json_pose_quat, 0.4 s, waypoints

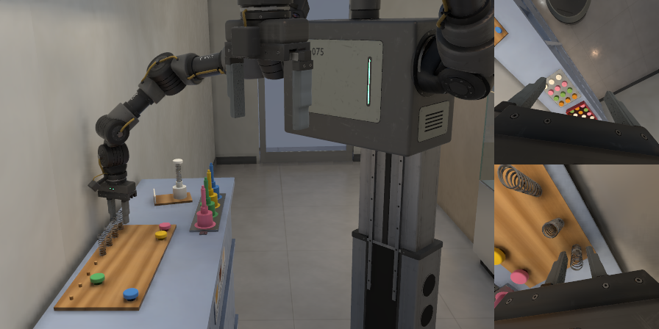R 344 -690 46, 1 -1 -100, 45 -89 1, 36. L 576 236 524, 0 0 -100, 0 100 0, 110. Base. Camera 1051 741 657, -63 -73 -28, -75 66 -3
{"right": {"position": [0.344, -0.690, 0.046], "rotation": [0.004, 0.973, 0.231, 0.002], "gripper": 0.036}, "left": {"position": [0.576, 0.236, 0.524], "rotation": [0.000, 0.000, -1.000, 0.000], "gripper": 0.110}, "base": [0.000, 0.000, 0.000]}

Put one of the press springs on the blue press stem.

{"right": {"position": [0.344, -0.690, 0.045], "gripper": 0.017}}
